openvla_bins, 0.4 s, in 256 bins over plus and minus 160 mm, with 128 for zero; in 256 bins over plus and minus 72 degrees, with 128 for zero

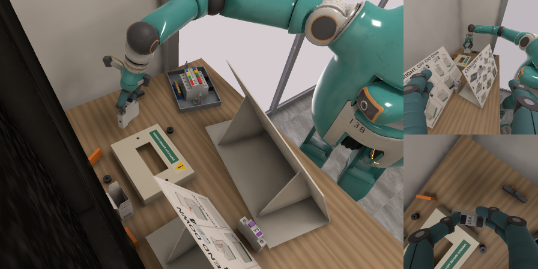R -221 -93 841, -37 55 75, 24 -73 64, 31, tips 0 -25 145, 12 16 144, -12 31 147. L 401 96 375, -74 -24 63, 63 -58 51, 126, tips 0 75 145, 12 -74 147, -12 -74 147. Base. Camera 739, 7 -62 -78

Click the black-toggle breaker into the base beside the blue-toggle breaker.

147 91 114 113 135 139 34 128 128 128 128 128 128 128 128 128 128 128 128 128 128 128 255 128 128 128 128 128 128 128 128 128 128 128 128
